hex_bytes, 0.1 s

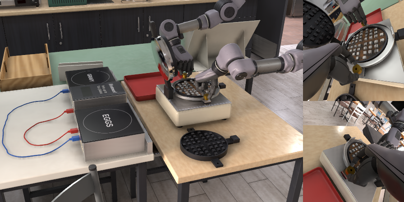R 153 616 1501, -1 100 0, 66 0 -75, 9, tips 15 29 124, 22 63 125, 5 44 66, -12 41 58, -27 37 54. L 222 616 1275, 1 100 0, 77 -1 -64, 8, tips 12 -30 124, 22 -63 125, 5 -44 66, -11 -40 59, -27 -38 53. Base. Camera 747, 0 45 89, 100 0 0

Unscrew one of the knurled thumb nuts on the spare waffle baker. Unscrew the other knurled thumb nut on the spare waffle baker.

81080A8027F88005C3FFF7FC7C68137FF82B8208008008008008008008008008008058088017FA8005C7FFF7F383581A7FF7CB8148007FF7EA800800800800800800800800800
